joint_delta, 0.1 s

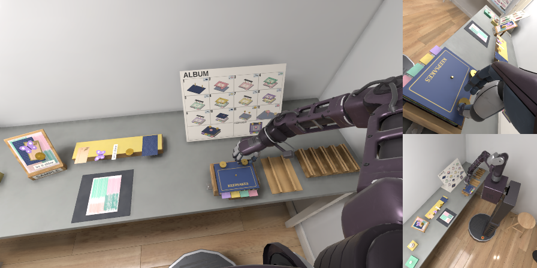R joints 86 54 -141 84 -16 32 72, 408 -254 949, -7 1 -100, 20 98 0, 24, tips 13 22 104, 18 58 105, 4 60 105, -11 61 103, -23 63 92. Torso joints 862. Base. Camera 122 -21 1574, 57 -14 -81, -24 -97 0

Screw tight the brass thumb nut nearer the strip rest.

R475489540461443573490506t500495501i500503501m500501500r500500500l500500500 T502 B500500500
